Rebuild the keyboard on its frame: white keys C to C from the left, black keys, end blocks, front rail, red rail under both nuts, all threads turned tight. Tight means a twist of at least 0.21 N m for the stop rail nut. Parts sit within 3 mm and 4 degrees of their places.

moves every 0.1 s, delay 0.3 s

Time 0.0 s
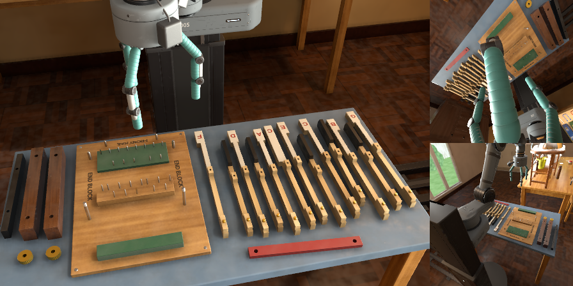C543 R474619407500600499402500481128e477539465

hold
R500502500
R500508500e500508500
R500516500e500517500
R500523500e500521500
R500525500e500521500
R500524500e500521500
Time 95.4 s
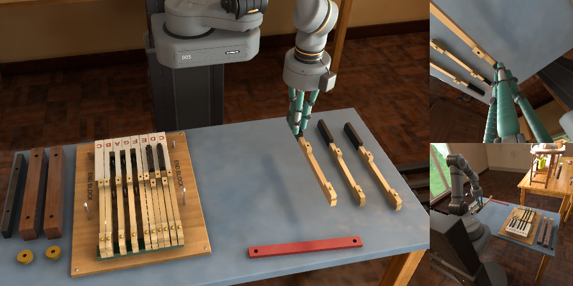C543 R549678460500600499402500481017e534563498

R447500491
R447500490
R447500490
R447500490
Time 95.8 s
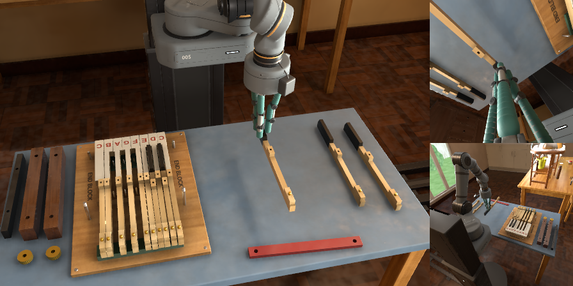C543 R526678456500600499402500481017e522560494

R448500491
R448500491e474503488
R447500490e473503488
R448500491e471503487
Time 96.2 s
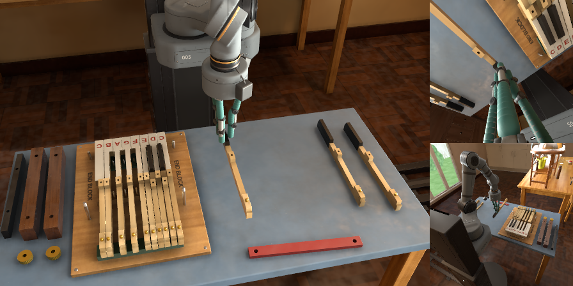C543 R503678452500600500402500481017e510559489

R448500491e470504487
R447500490e469505487
R448499490e468505487
R449500491499500500500e468507488
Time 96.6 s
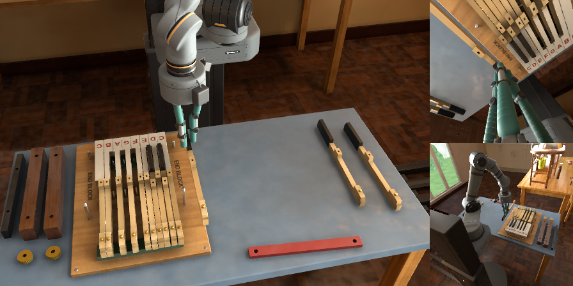C543 R482678448499600500402499481017e497560484

R455504492
R464509494
R478513495
R490515498
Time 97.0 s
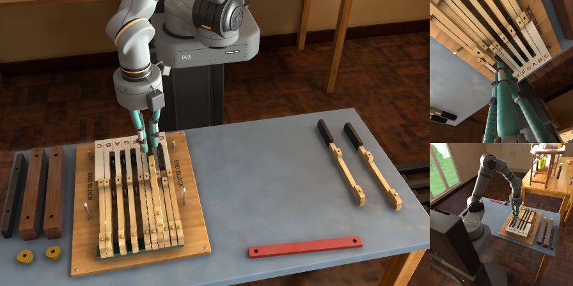C543 R457678443500600500402500481017e482563478

R498509499
hold
hold
R500500500
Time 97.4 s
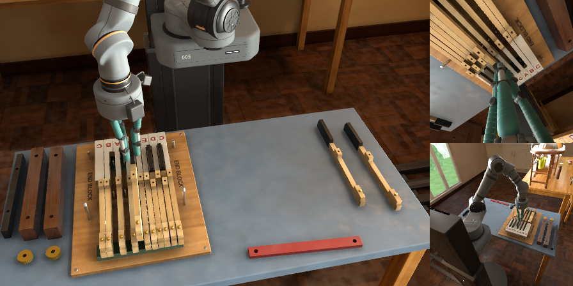C543 R448684442499600500402499481017e473566473

hold
R500502500500500501500
R500503500500500502500
R500505500500500502500
R500505500
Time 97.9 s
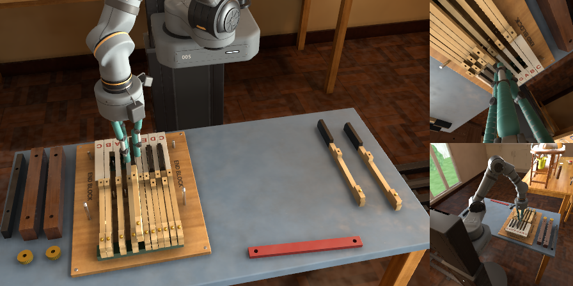C543 R449684442499600500402499481017e473567473

R500505500
R500506500
R500506500
R500505500
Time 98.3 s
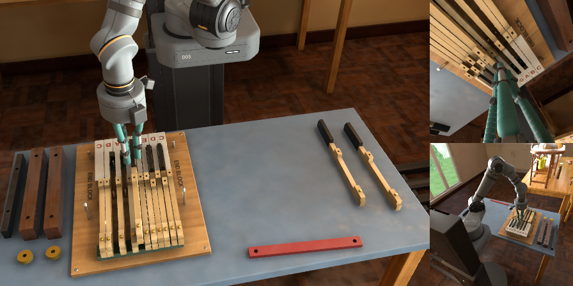C543 R449686442497600500402497481017e474568472

R500505500
R500506501
R500506501
R500505500
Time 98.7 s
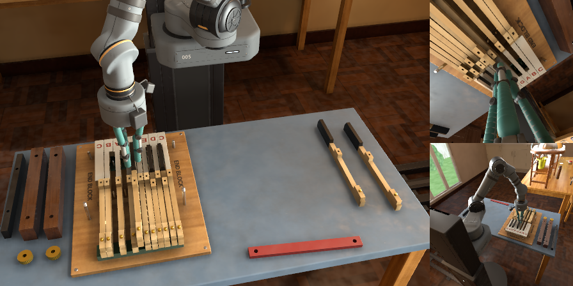C543 R448688442497600500402497481017e473569471

R500505500
R500505500500500500510
R500504500500500500506
hold
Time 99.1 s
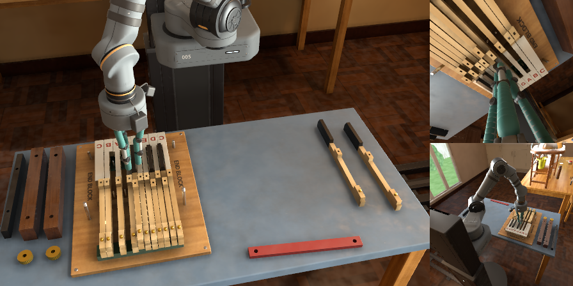C543 R448691442497600500402497481017e472570470

hold
hold
hold
R501488500
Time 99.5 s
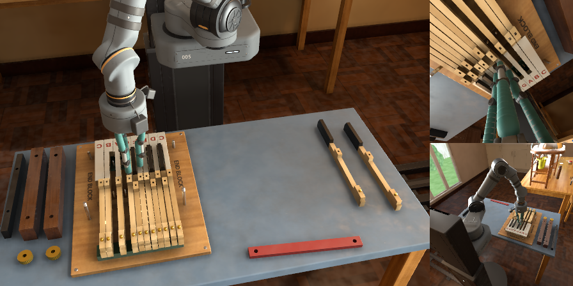C543 R448692442497600500402497481023e471571469

R506477501
R523479506
R540489511
R549496514
R551499515
